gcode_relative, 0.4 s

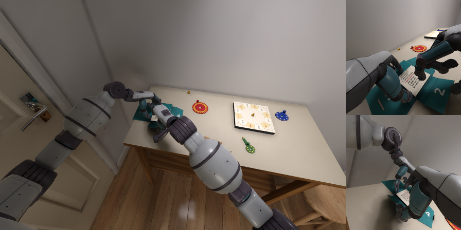R 636 195 59, 27 36 -89, 76 49 43, 41, tips 24 15 144, 22 98 145, 8 55 93. L 728 235 26, -10 -38 -92, -86 49 -11, 51, tips 25 -11 153, 23 -109 155, 8 -54 91. Base. Head 11 49. Camera 189 15 640, 65 13 -75, 20 -98 0

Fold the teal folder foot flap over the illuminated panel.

T1 G91 G1 X5.8 Y0.1 Z4.6 A0.0 B0.0 C0.0 S37.3
T1 M100 (thumb) -0.7 1.1 -0.1
T2 G91 G1 X0.0 Y0.0 Z0.0 A0.0 B0.0 C0.0 S59.0
